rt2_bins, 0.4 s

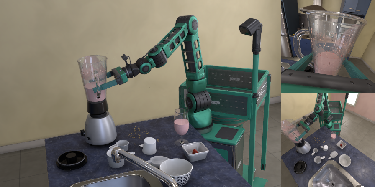R 814 -400 313, 69 -68 -24, -70 -71 0, 119. Camera 2224 701 932, -80 -47 -36, -49 87 -6

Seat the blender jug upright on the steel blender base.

0 128 128 124 129 130 128 39
